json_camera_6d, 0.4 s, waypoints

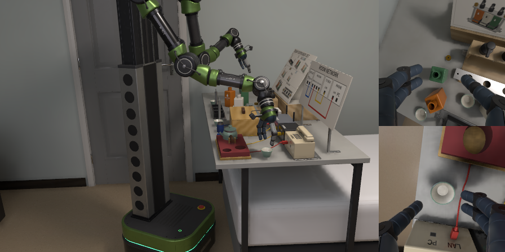R 344 59 1623, 3 95 31, -31 -29 91, 62, tips 0 -40 146, 12 38 147, -12 39 146. L 374 -376 2389, 39 73 56, 27 48 -83, 62, tips 0 40 145, 12 -39 147, -12 -39 147. Base. Camera 654, -4 -95 -31
{"right": {"position": [0.344, 0.059, 1.623], "rotation": [-0.949, 0.128, -0.288, -0.313, -0.288, 0.905], "gripper": 0.062, "thumb": [0.000, -0.040, 0.146], "index": [0.012, 0.038, 0.147], "middle": [-0.012, 0.039, 0.146]}, "left": {"position": [0.374, -0.376, 2.389], "rotation": [0.879, -0.478, 0.011, 0.274, 0.485, -0.831], "gripper": 0.062, "thumb": [0.000, 0.040, 0.145], "index": [0.012, -0.039, 0.147], "middle": [-0.012, -0.039, 0.147]}, "base": [0.000, 0.000, 0.000]}

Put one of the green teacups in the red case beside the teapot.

{"right": {"position": [0.345, 0.098, 1.636], "rotation": [-0.952, 0.134, -0.277, -0.304, -0.275, 0.912], "gripper": 0.062, "thumb": [0.000, -0.040, 0.146], "index": [0.012, 0.039, 0.147], "middle": [-0.012, 0.039, 0.146]}, "left": {"position": [0.374, -0.376, 2.389], "rotation": [0.878, -0.478, 0.011, 0.274, 0.485, -0.830], "gripper": 0.061, "thumb": [0.000, 0.040, 0.145], "index": [0.012, -0.039, 0.147], "middle": [-0.012, -0.039, 0.147]}, "base": [0.000, 0.000, 0.000]}
